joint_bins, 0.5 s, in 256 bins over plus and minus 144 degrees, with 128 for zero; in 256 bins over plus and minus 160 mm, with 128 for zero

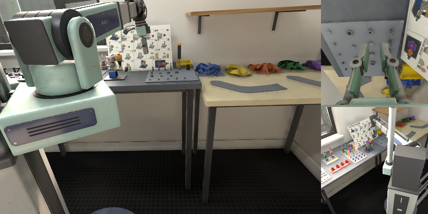R joints -51 97 96 96 -7 -96 78, 484 487 990, 10 -6 -99, 48 88 0, 19. Torso joints 642. Base. Camera 68 -543 1161, 39 81 -44, 89 -45 -5

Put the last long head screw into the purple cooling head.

133 125 149 149 125 133 123 50 128 128 128 128
